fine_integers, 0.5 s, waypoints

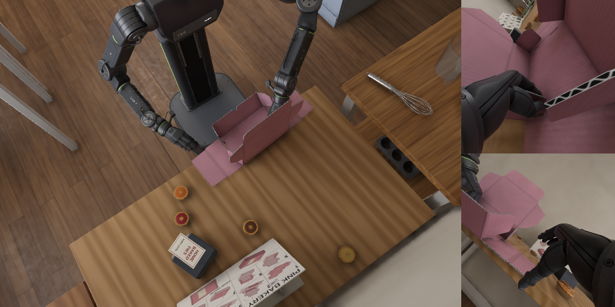R 435 -248 834, 72 30 -63, 59 23 77, 81, tips 13 -11 103, 18 88 105, 4 90 106, -10 90 102, -23 88 86. L 525 92 794, 15 1 -99, -46 89 -6, 0, tips 10 -33 103, 17 -41 104, 2 -43 103, -10 -44 101, -23 -44 91. Base. Camera 1045 -318 2122, -35 13 -93, 53 84 -9
43461,-24764,83430,13872,20533,9788,8060,1294,-1051,10326,1784,8783,10468,359,9022,10551,-1023,8977,10238,-2316,8758,8588,52536,9201,79404,-7130,29021,-403,0,1039,-3276,10274,1669,-4133,10353,216,-4257,10334,-1006,-4368,10083,-2298,-4435,9129,0,0,0

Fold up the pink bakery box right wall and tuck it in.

41041,-22498,72317,11884,17714,12802,8040,1295,-1065,10355,1781,8874,10449,277,9060,10556,-1023,8986,10236,-2309,8731,8648,52319,9249,77776,-7152,29140,-280,0,1802,-6787,7976,1614,-2308,9297,390,-3459,9923,-969,-4222,9997,-2339,-4396,9080,-7,-8,-5
